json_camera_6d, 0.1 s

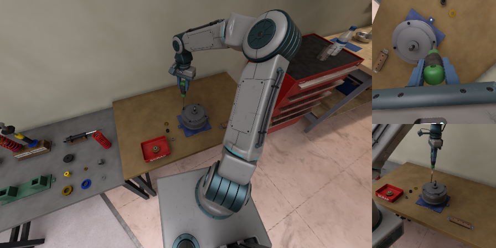R -14 -193 762, -1 59 81, -90 -37 25, 31. Base. Head -12 55. Camera 796, 0 -57 -82
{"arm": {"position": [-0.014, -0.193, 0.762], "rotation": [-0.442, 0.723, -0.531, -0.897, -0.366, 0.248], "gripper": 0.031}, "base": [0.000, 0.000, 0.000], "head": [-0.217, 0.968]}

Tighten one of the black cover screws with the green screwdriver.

{"arm": {"position": [-0.015, -0.193, 0.761], "rotation": [0.085, 0.805, -0.587, -0.996, 0.064, -0.055], "gripper": 0.022}, "base": [0.000, 0.000, 0.000], "head": [-0.216, 0.968]}
